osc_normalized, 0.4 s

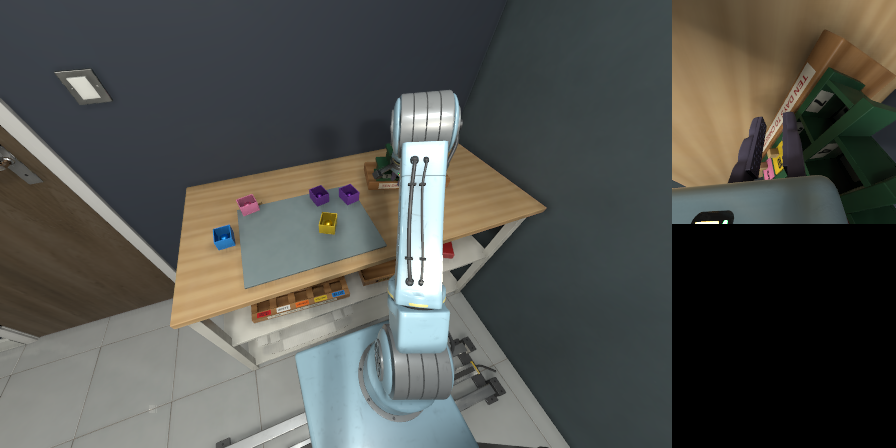R 611 -275 92, 29 -12 -95, 90 38 23, 21. Base. Camera 14 159 626, 63 -21 -75, -32 -95 0

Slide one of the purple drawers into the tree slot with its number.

[0.199, 0.481, 0.030, 0.196, 0.140, -0.760, 0.42, 0.000, 0.000, 0.000]
